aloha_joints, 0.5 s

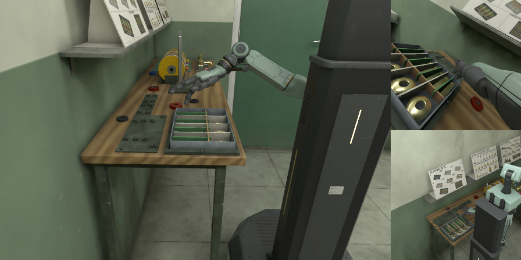R joints -63 -5 121 39 -79 -38, 131 444 52, -17 22 -96, -30 92 26, 12, tips 69 124 88, 34 126 148, 6 184 122, -23 174 117. Torso joints 672. Base. Camera -880 478 407, 90 -1 -43, 0 -100 2
[-1.102, -0.095, 2.119, 0.672, -1.386, -0.666, 0.10, 0.069, 0.124, 0.088, 0.034, 0.126, 0.148, 0.006, 0.184, 0.122, -0.023, 0.174, 0.117, 0.672, 0.000, 0.000, 0.000]

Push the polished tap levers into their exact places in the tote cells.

[-1.188, -0.123, 2.142, 0.632, -1.345, -0.615, 0.10, 0.069, 0.124, 0.088, 0.033, 0.126, 0.148, 0.006, 0.184, 0.122, -0.022, 0.173, 0.116, 0.672, 0.000, 0.000, 0.000]
